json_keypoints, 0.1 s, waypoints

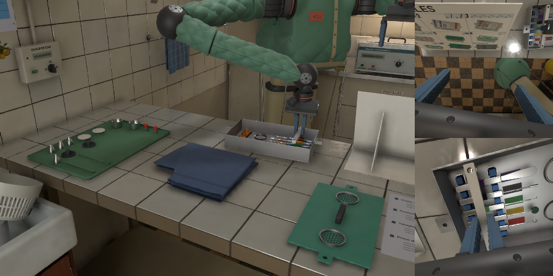R 556 -270 78, 0 0 -100, -59 -81 0, 13. L 657 4 397, 0 0 -100, -81 -59 0, 110. Base. Camera 1707 -849 589, -90 18 -40, 20 98 0
{"right": {"points": [555.6, -270.2, 197.8, 565.8, -256.7, 77.8, 546.3, -283.2, 77.7]}, "left": {"points": [656.8, 3.3, 517.3, 604.3, -34.9, 397.3, 709.1, 42.0, 397.4]}, "base": [0.0, 0.0, 0.000]}

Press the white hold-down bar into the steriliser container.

{"right": {"points": [555.7, -270.5, 197.9, 561.7, -262.0, 77.9, 549.9, -278.2, 77.8]}, "left": {"points": [658.0, 3.4, 516.8, 605.2, -34.6, 396.9, 710.0, 42.3, 396.8]}}
